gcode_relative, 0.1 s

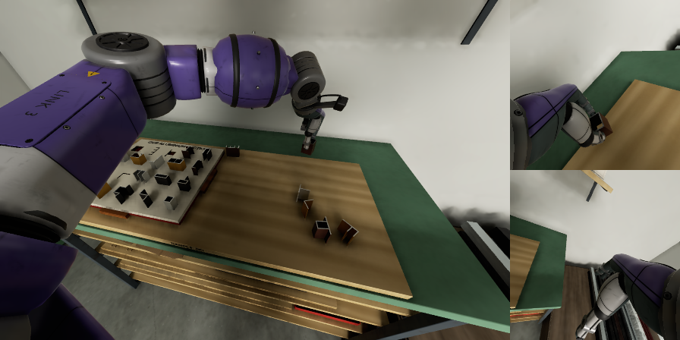R 370 -340 365, 0 0 -100, 97 -26 0, 96, tips 15 -12 123, 21 106 124, 4 106 125, -13 107 122. L 667 97 119, 0 0 -100, -99 10 0, 16, tips 15 -25 125, 15 -67 126, 6 -44 66, -10 -41 59. Base. Head 27 40. Camera 184 38 391, 68 35 -64, 45 -89 0

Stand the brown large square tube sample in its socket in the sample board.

T2 G91 G1 X-9.1 Y27.8 Z0.6 A0.0 B-0.2 C1.0 S1.1
